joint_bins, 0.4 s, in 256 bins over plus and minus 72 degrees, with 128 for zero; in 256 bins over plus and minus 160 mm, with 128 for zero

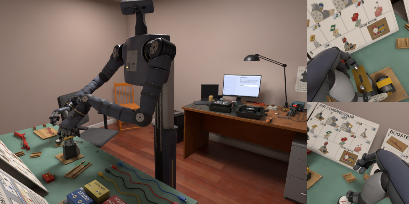R joints 6 60 -38 91 -19 17 89, 499 -280 983, 29 51 -81, 83 29 47, 46, tips 15 16 124, 24 77 126, 7 77 126, -10 40 66, -21 39 60. L joints 20 3 -51 96 -12 -80 72, 492 -52 980, 6 -25 -97, -97 -25 1, 39, tips 15 -10 124, 15 -81 125, 6 -45 62, -10 -43 56, -22 -42 51. Torso joints 906. Base. Camera 637 978 1383, -54 -81 -23, -83 56 -2

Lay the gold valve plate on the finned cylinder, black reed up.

128 128 128 128 128 128 128 123 128 128 128 128 128 128 128 128 128 128 128 128 128 128 128 128 128 128 127 128 129 128 102 127 139 129 127 118 129 128 128 128 128 128 128 128 128 128 128 128 128 128
